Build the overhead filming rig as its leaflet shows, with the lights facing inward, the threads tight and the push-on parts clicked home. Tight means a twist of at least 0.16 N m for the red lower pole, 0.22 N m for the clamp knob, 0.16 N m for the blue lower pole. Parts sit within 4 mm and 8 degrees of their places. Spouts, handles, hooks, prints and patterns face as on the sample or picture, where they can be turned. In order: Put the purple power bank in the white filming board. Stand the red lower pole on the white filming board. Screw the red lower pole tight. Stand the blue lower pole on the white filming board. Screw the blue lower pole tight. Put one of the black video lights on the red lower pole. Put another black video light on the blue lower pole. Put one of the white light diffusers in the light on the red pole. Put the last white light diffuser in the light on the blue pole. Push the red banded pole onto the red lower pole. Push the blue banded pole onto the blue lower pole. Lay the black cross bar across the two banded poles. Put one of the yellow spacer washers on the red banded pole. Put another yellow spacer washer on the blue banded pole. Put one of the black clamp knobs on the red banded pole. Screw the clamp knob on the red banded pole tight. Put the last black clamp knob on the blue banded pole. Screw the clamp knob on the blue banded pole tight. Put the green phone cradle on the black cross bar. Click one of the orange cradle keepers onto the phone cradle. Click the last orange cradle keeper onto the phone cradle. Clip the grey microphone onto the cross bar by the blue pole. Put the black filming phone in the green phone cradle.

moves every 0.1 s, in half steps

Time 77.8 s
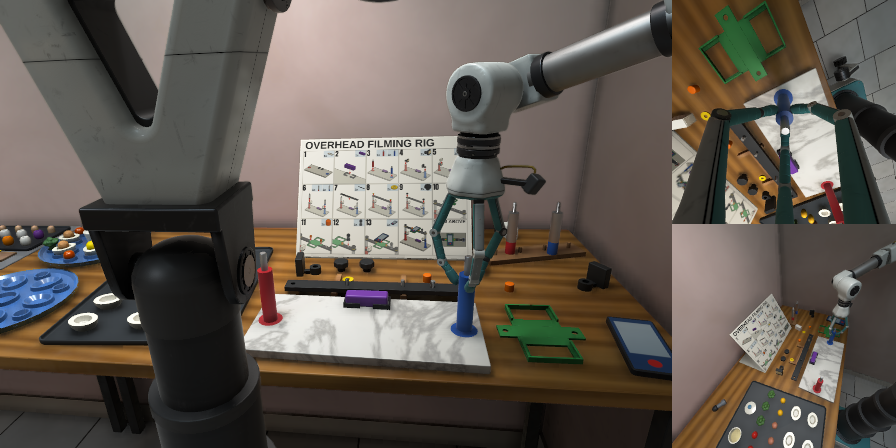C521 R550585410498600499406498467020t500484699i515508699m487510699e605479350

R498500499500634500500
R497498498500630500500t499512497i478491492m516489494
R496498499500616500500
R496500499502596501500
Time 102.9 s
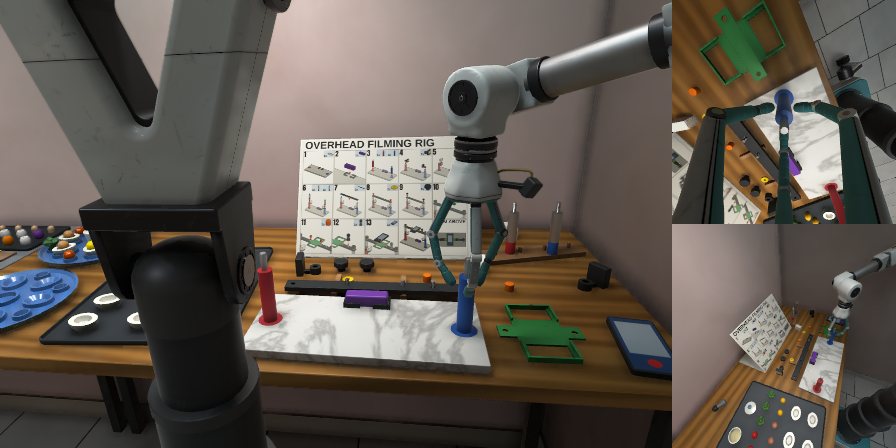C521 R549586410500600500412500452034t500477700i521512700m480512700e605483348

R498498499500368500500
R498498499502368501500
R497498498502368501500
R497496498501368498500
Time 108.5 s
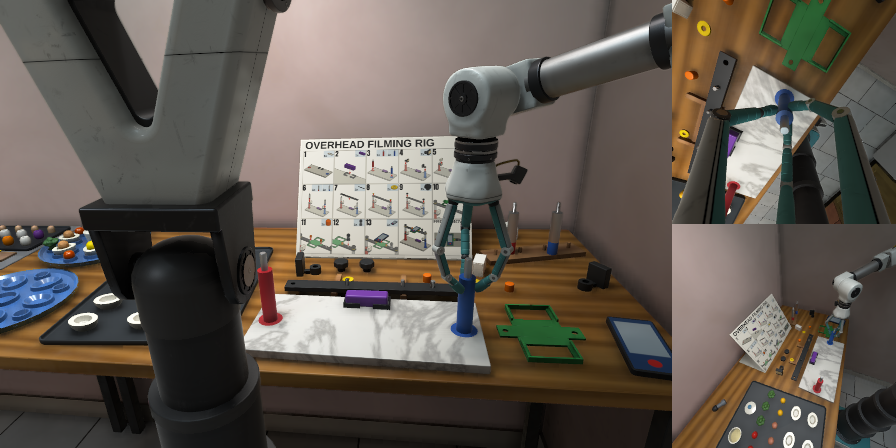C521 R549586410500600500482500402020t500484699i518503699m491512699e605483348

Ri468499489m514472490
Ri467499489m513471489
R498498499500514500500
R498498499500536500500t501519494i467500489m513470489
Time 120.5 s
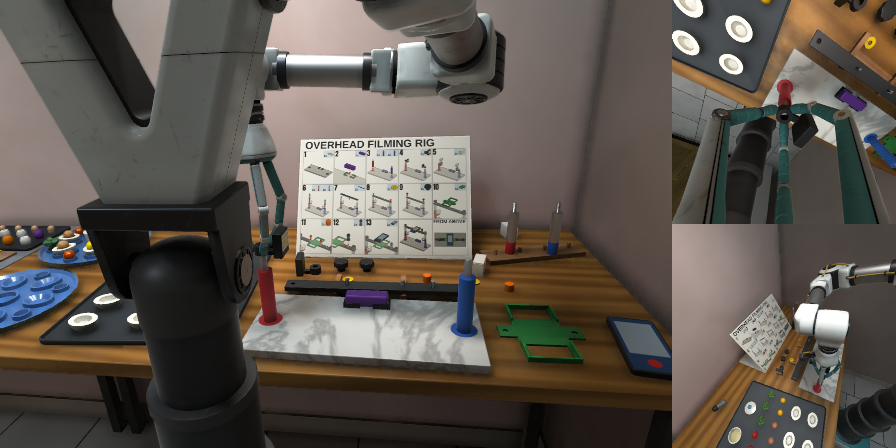C521 R465573424503599489599496486021t500483699i515508699m485508699e552504433

hold
hold
hold
R497514498t500507498i491493496m507496498
R497528498t500505499i493494497m505498498
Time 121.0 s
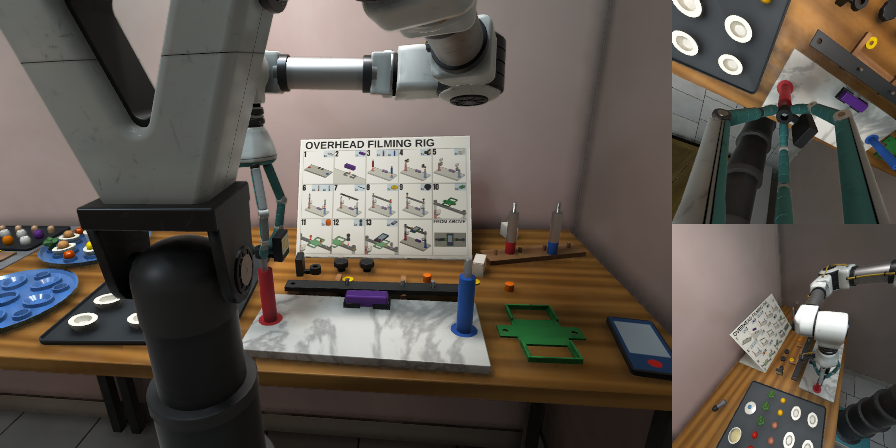C521 R465574424503599489599496486021t500484699i515509699m485508699e552505432

R497536498i494495498m504498499
R498534499t500504499i494495498
R498524499
Ri495496498m504498499
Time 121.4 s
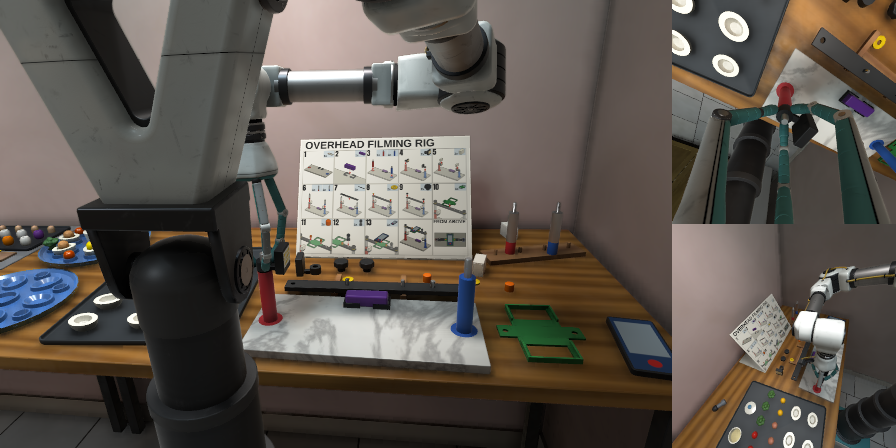C521 R465579424503599489599496486022t500483700i515509700m485509700e552508431

Rm503498499
Rt500503499i496496498
Rm503499499
Ri496497499
Rt500502500i498498500m501499500
R498498499t500501500i500500501m500500501
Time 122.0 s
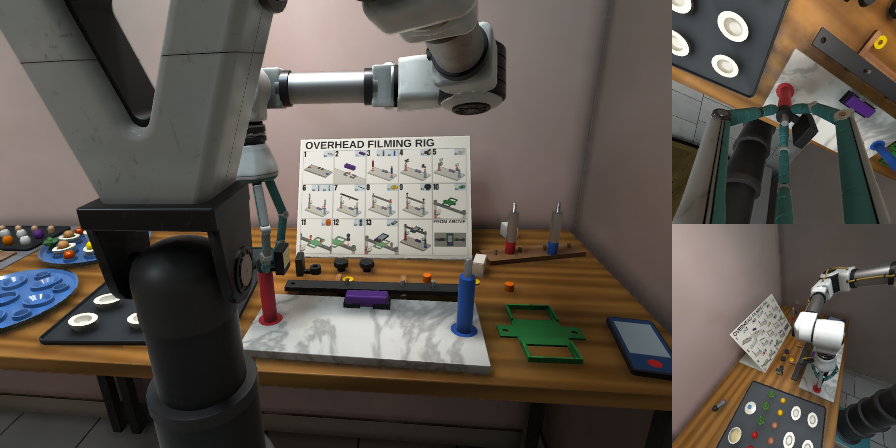C521 R465580424503599489599496486023t500483700i516509700m484509700e552508431

R498488499t500499500i501500500m499500500
R497474498t500498500i501501500m499501500
R496458502501504498500t500497499i502501499m498501499
R494446508501512498500t500497500i502501500m497502500
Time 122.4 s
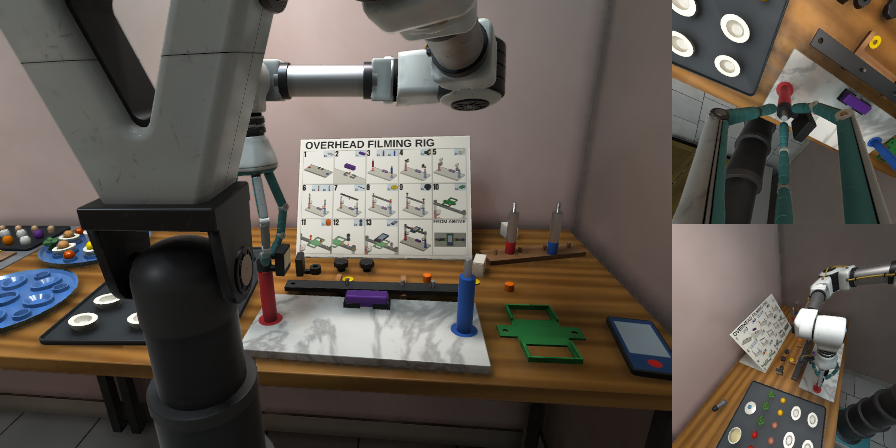C521 R465576424503599489599495484027t500480699i518510699m483510699e552506432

R490444530502534497500t500492500i507504500m493504500
R484454562505566494500t500488500i511506500m490506500
R479466592506596492500i508505500
R481478610507616490500i504502500
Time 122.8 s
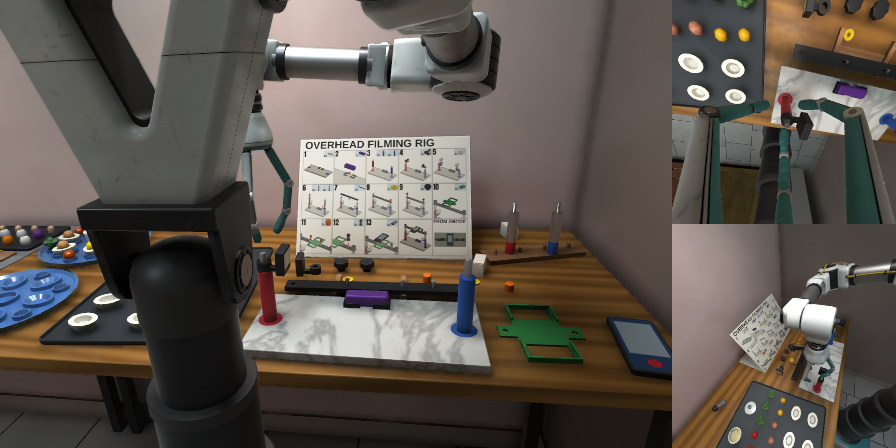C521 R463568435502600491584493447051t500468699i528516700m473516700e550503434

R489484616507626490500
R500488614507630490500
R515490611507632490500
R531492605509632492500
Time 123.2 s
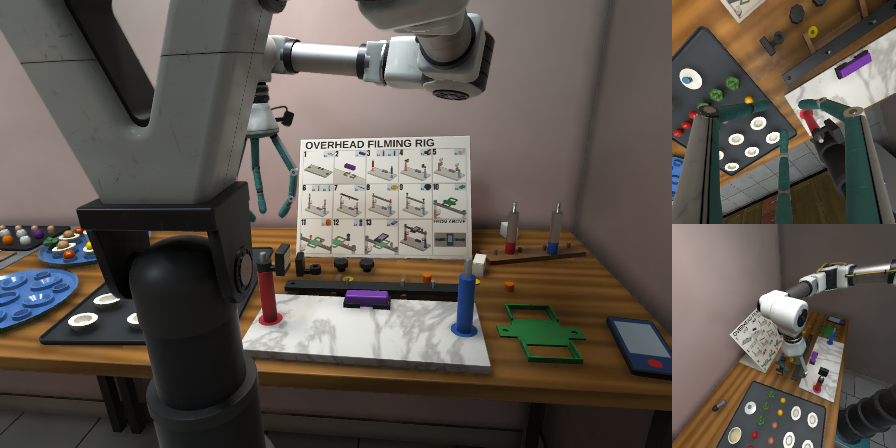C521 R464567455502600492523492403052t500468699i528516700m472516700e547503436

R550496597509632492500
R567502587508632493500
R572518574508632493500
R568538560508632496500
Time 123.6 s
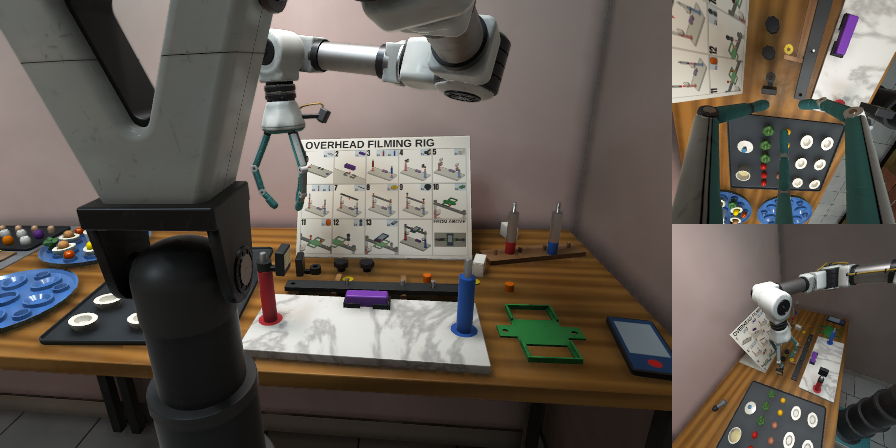C521 R475568470501600495448496415052t500468699i528516700m472516700e552503433

R554560545508632496500
R541582533507632498500
R528598523507630498500
R519610514504630498500
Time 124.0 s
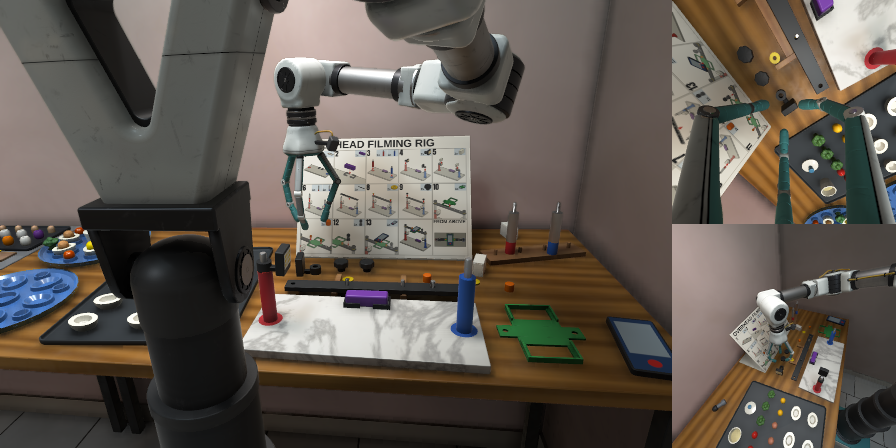C521 R482583476500600498403499475052t500468699i528516700m472516700e555511428

R511604508504614498500
R503582502503588500500
R500554500503556500500
R497526498503530500500
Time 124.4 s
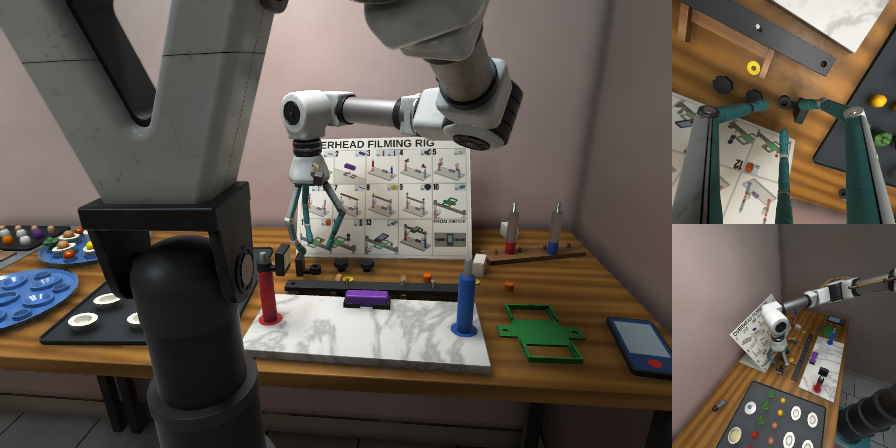C521 R484596477500600499403500524052t500468699i528516700m472516700e554520423

R498510499
hold
hold
hold
R498512496t500502500i497498500m502498500
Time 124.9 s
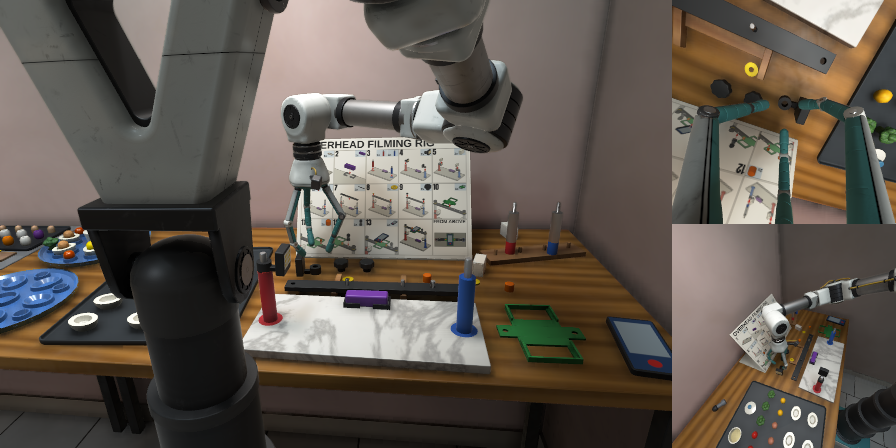C521 R484597477500600500404500528052t500468699i528516700m472516700e554521423

R498528493t500505500i495497500m504497500
R496548492m504497500
R496556495t500505500i495497500m505498500
R498552496t500505500i495497500m505498500
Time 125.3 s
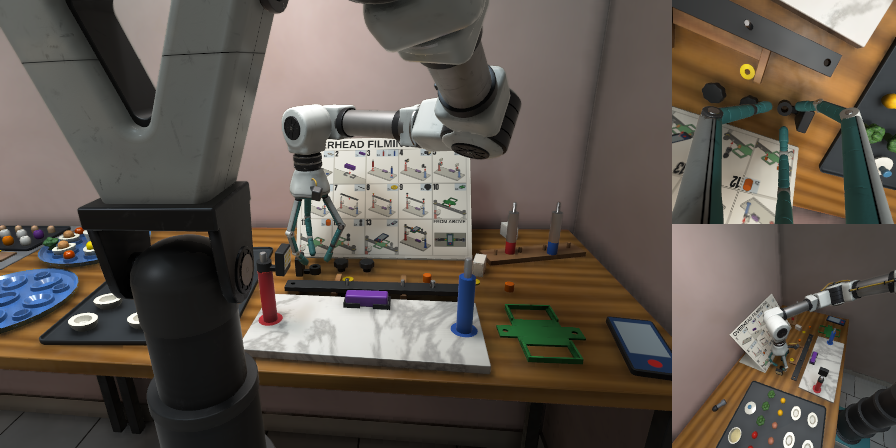C521 R484604477500600500404500527040t500473699i522513700m477513700e553524421

R498540496t500505500i495497500m505498500
Rt500505500i495497500m504497500
R498508499t500504500i495497500m504497500
Rt500504500i495497500m504497500
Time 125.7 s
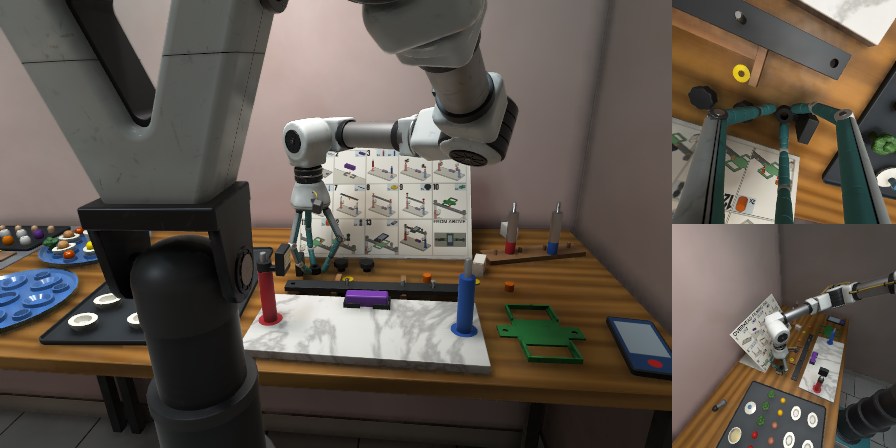C521 R483609476500600500404500527026t500480699i516509700m483510700e552526420

Rt500504500i495497500m504498500
Rt500504500i499500500m501500500
Rt500502499i495498498m504498498
Rt500506498i490494496m510494497
Rt500510497i485491494m515491495
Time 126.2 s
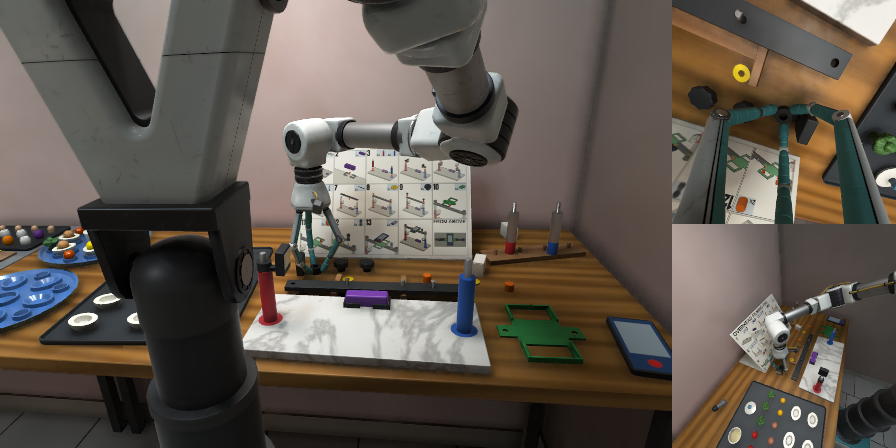C521 R484609476500600500404500527021t500483699i514508700m484509699e552526420

Rt500510497m515492495
hold
hold
hold
Ri486493495
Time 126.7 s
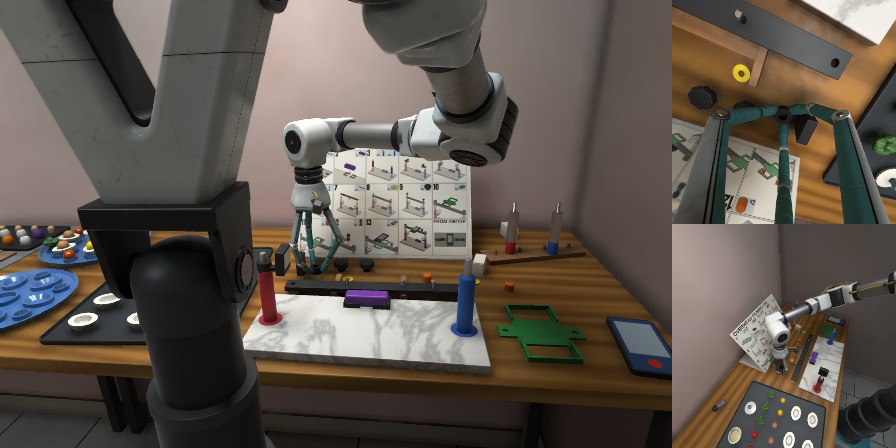C521 R484609476500600500404500527020t500483699i513507699m485509699e552526420

hold
hold
R498484499
R504470495
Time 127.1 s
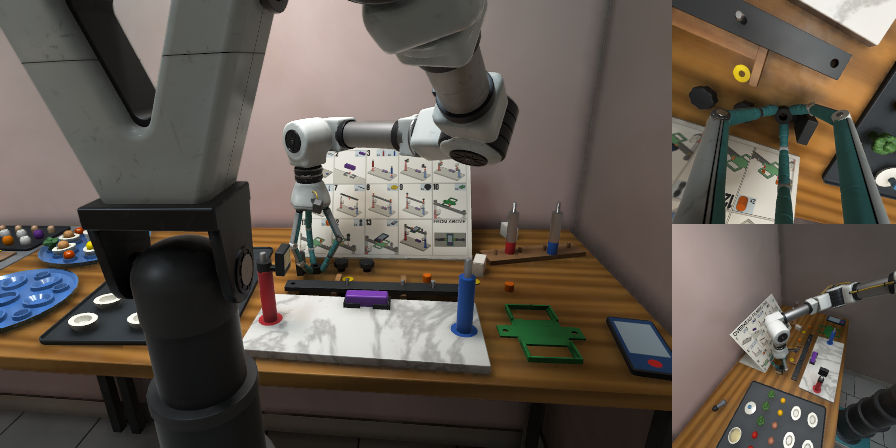C521 R484608476500600500404500527020t500483699i513507699m485509699e552526420

R521456478
R541450455
R563446435500502500500
R576446422
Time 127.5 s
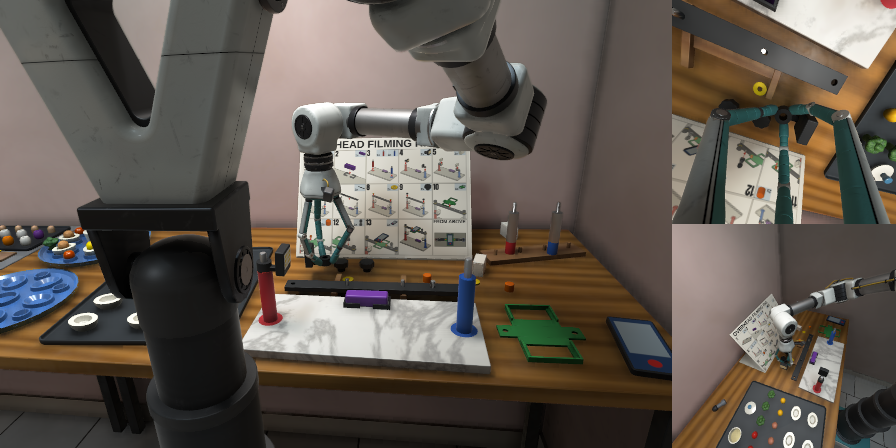C521 R491600469500600501404500528020t500483699i513507699m485509699e560523416

R583446415500504500500
R583446412
R583446412
R583446412498502499500
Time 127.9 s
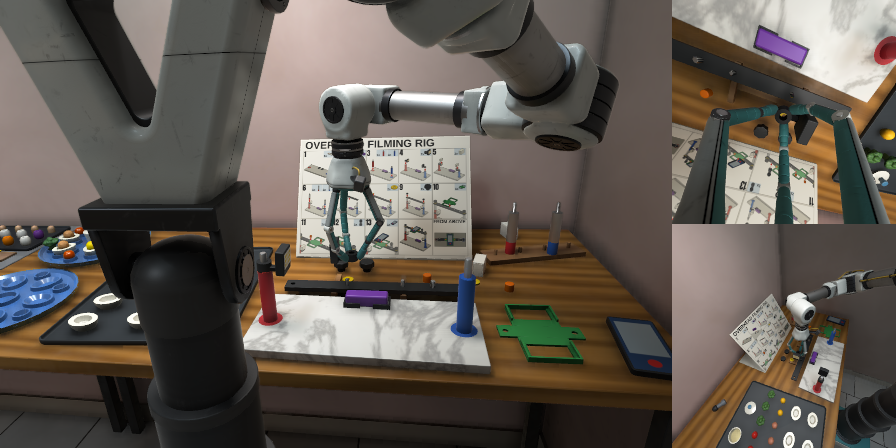C521 R506591454500600501404499529020t500483699i513507699m485509699e577518404

R583446412498504499500
R583446412
R583446412e577432406
R583446415498502499500m514491495
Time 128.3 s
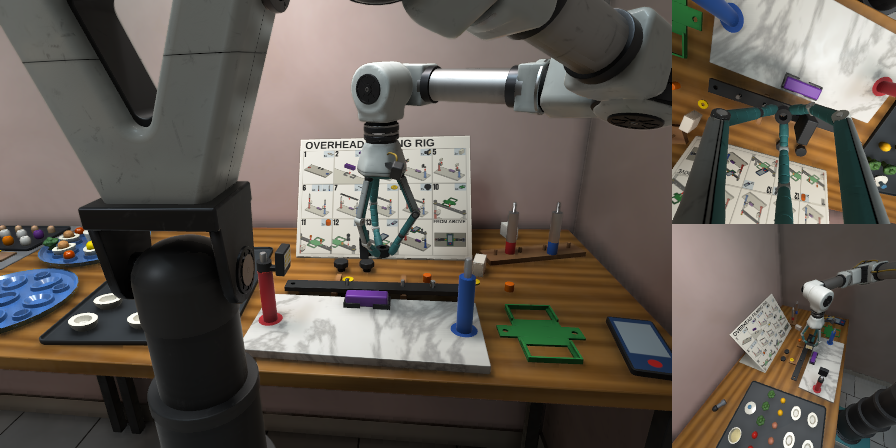C521 R520582439500600501405500531020t500483699i513507699m485509699e591509389

R583446415497504500500
R582446414
R583446412498504499500
R583446412
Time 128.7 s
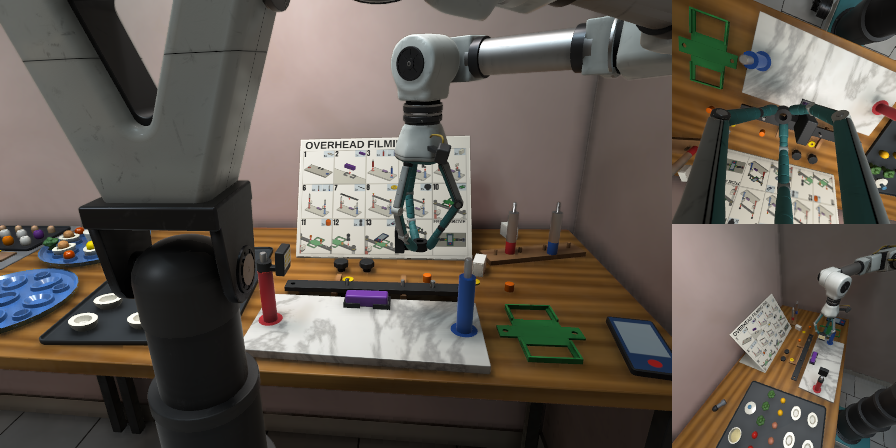C521 R535574425500600501406500533020t500483699i513507699m484508699e601495370

R582448414498502499500
R577452420498502499500
R562464434
R542476454500502500500
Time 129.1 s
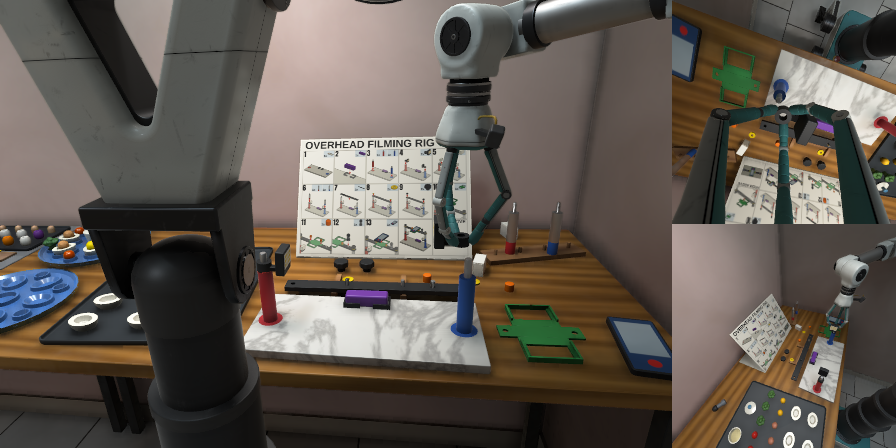C521 R548567412500600500406500534020t500483699i513507699m484508699e605477349

R522486474
hold
Ri487492495
hold
hold
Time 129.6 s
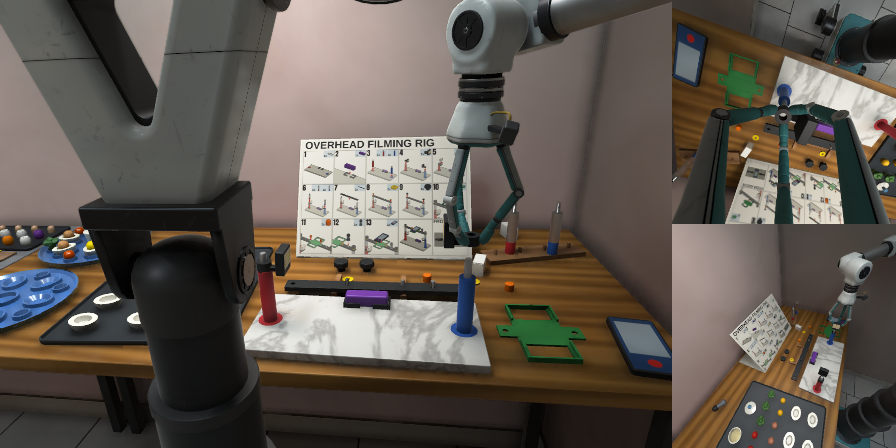C521 R550566410500600501406500535020t500483699i513507699m485508699e605472344

R497508498498498499500
R495518496
R495528496500496500500
R494532498500496500500
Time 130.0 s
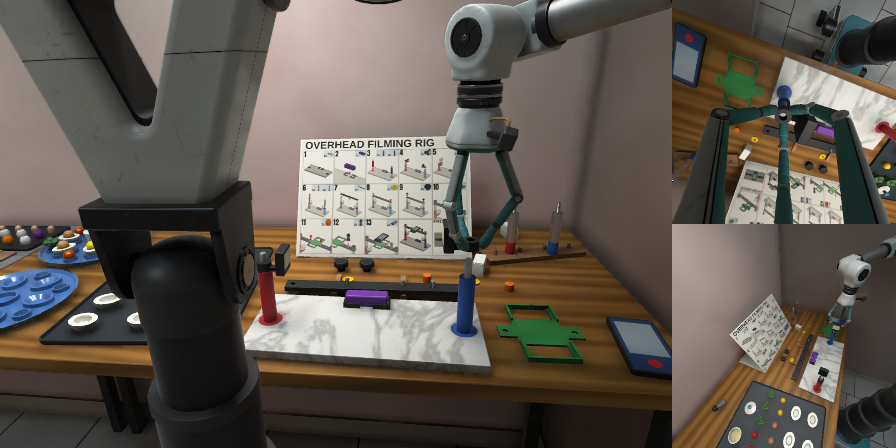C521 R550568409500600500406500534020t500483699i513507699m485508699e605473345

R497530498
R497522498
R498512499
hold
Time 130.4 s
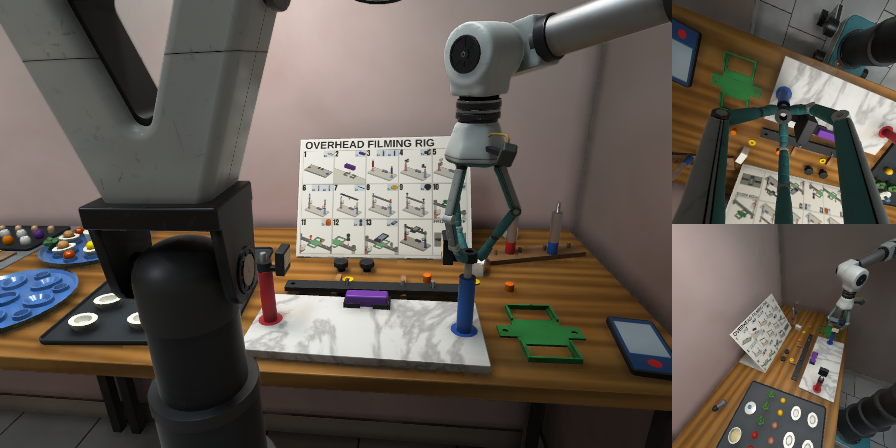C521 R549573409500600500405500532020t500483699i513507699m485508699e605475346

hold
R497500498
hold
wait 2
R498512499t500509497i489493496m513493495
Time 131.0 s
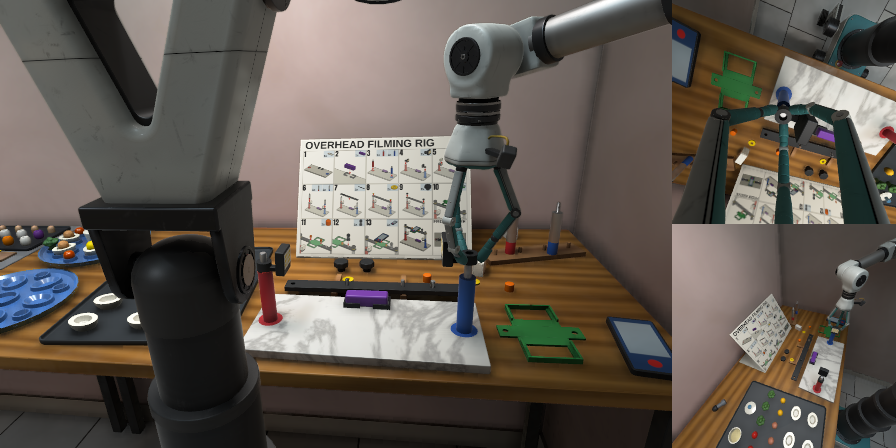C521 R549573409500600500405500532020t500483699i513507699m485508699e605475346

R498526499t500506498i492494497m510494496
R498536499t500505498i494495498m508495497
R497534498t500503499i495496499m506496498
R497522498i496497498m505496498
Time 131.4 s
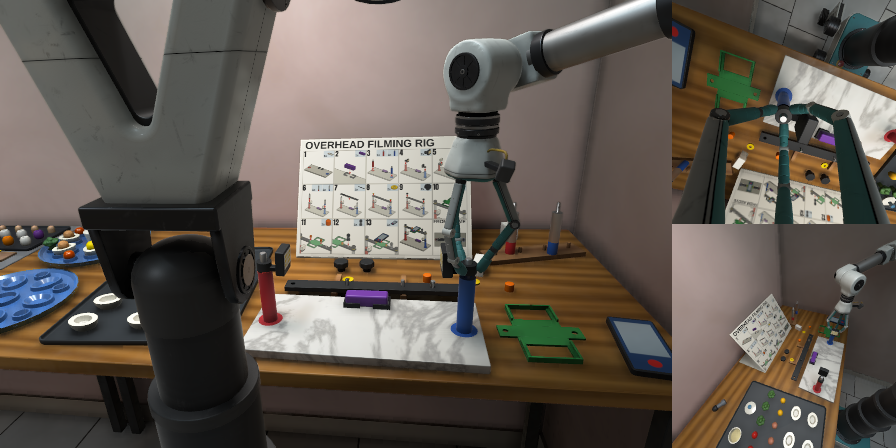C521 R549579409500600500405500532021t500483699i514507700m484509699e605477347

Rt500502500i496498499m505497499
Ri497498499m504497499
hold
Ri497499499
Rt500502499
Rt500501500i499499500m502499500
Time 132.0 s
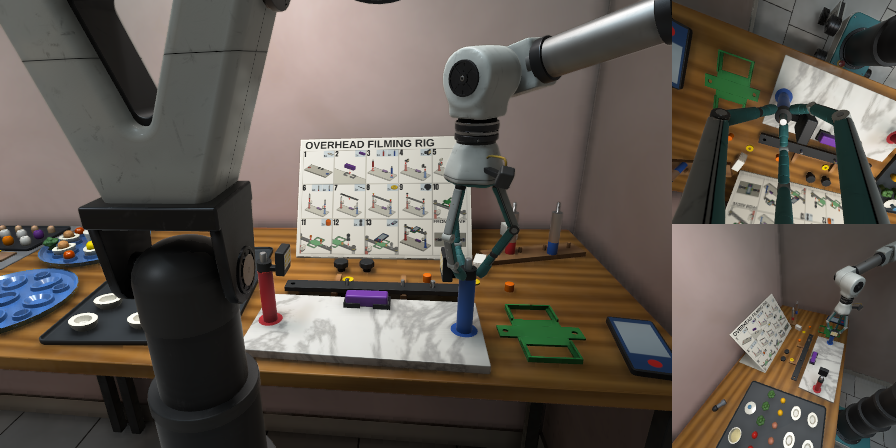C521 R549580409500600500405500532022t500482699i514508700m484509700e605478348

Rt500500501i500499500m501500500
R497490498t500499500i501500500m499500500
R497476498t500498500i502501500m499501500
R500458500t500497500i502501500m498501500
R504446505500502500500t500497500i503502500m498501500
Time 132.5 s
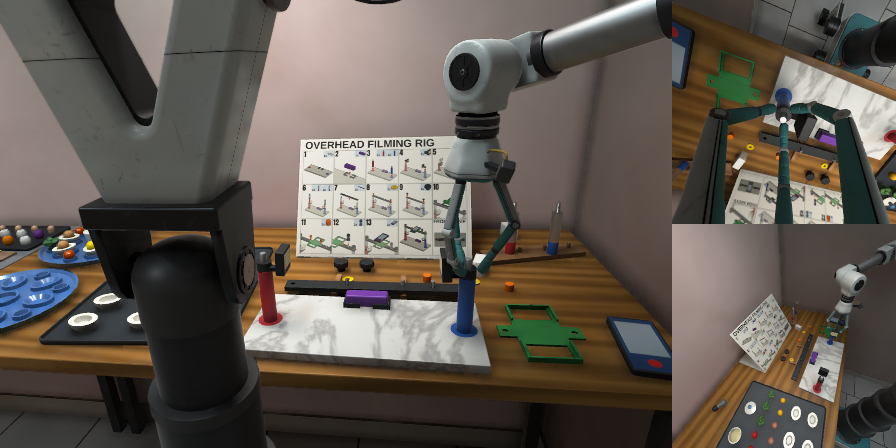C521 R549577409500600500405500532027t500480700i516508700m482510700e605476347

R519446521503506500500t500492500i508505500m493504500
R542456544503512500500i508505500
R566468566504520498500
R582480581505524496500
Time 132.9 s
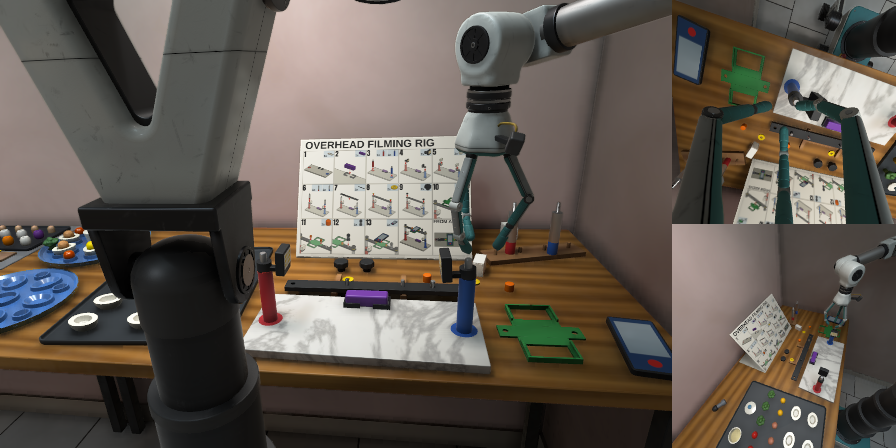C521 R556569415501600501408500538043t500472700i524514700m475514700e605474345

R588486590506528495500
R591488592506528495500
R590488594508528496500
R587490597508528496500
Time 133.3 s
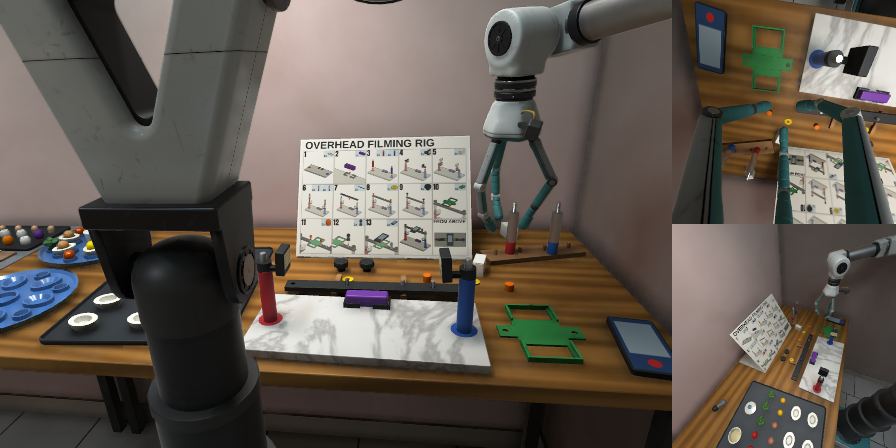C521 R572567431503600504415501553044t500472700i525514700m475514700e605477349

R582492601508528496500
R579492606508530496500
R573492609508530496500e492536564
R567492612508530496500
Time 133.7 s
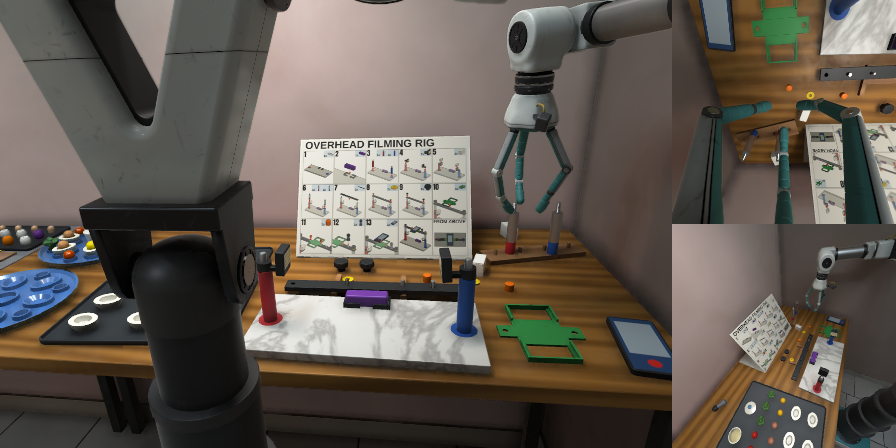C521 R585567447505600507424500565044t500472700i525514700m475514700e605483359

R560492617509528494500
R553494619511528496500
R545494623510530497500
R537496625510530497500
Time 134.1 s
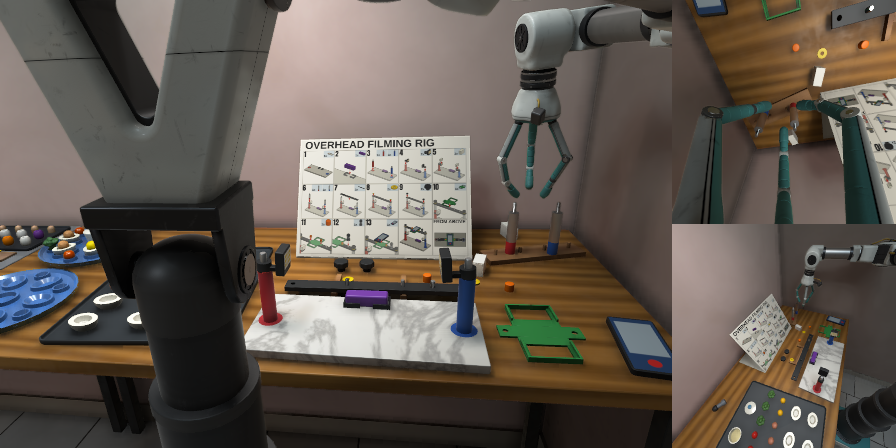C521 R596566468508599510436497577044t500472700i525514700m475514700e601490374

R531500625510528497500
R527506627511530496500
R524520625512532497500
R522538618512534497500
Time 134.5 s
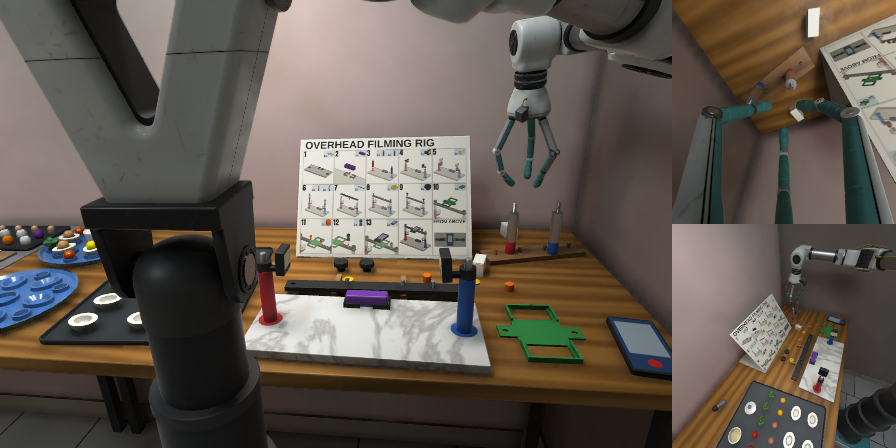C521 R603567492511598514453493588044t500472700i525514700m475514700e594495393

R520564604514534498500
R516586589514536498500
R513604567514534498500
R508616543514532498500
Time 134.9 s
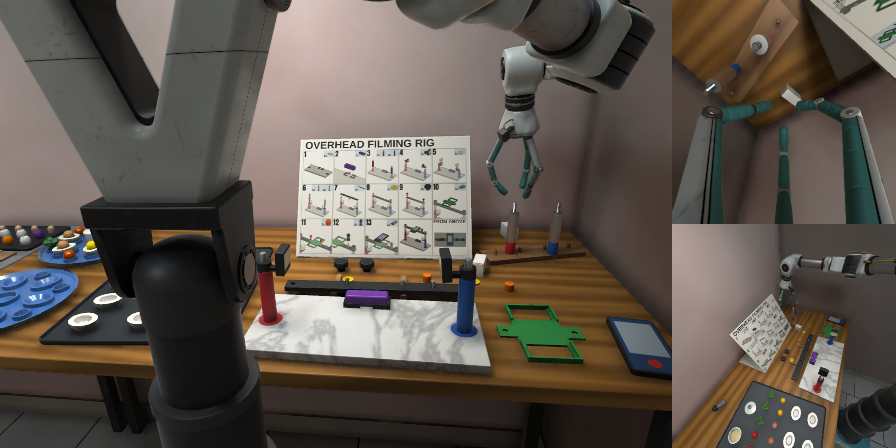C521 R607581509514597517472487595044t500472700i525514700m475514700e583500408

R503608522511526498500
R501586508508520499500
R499552502507512500500
R497526498
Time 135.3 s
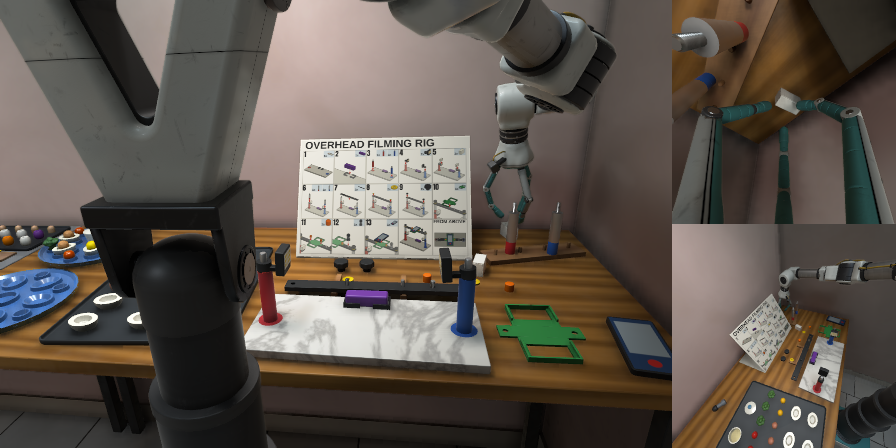C521 R608596513517597520484483597044t500472700i525514700m475514700e577506412

R497508498503502500500
hold
R497496498
hold
